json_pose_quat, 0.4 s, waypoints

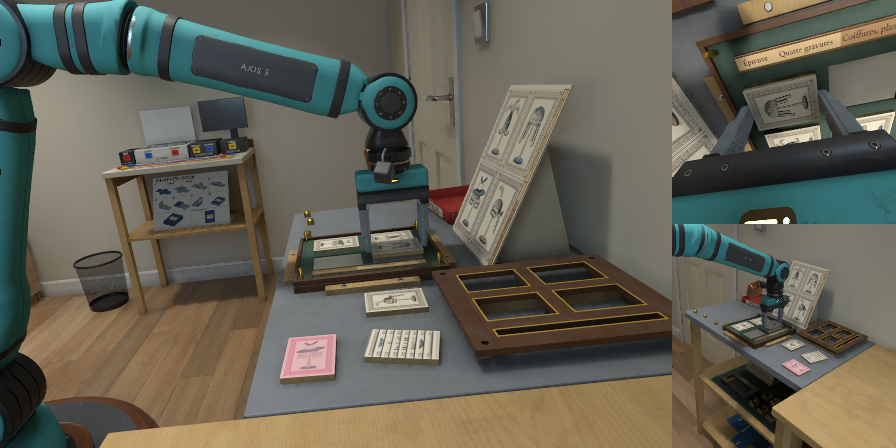R 772 146 37, 0 0 -100, -99 -16 0, 80. Camera 801 -584 293, -16 95 -28, 99 13 -11
{"arm": {"position": [0.772, 0.146, 0.037], "rotation": [0.001, 0.760, -0.650, -0.001], "gripper": 0.080}}

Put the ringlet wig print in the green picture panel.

{"arm": {"position": [0.772, 0.146, 0.030], "gripper": 0.074}}
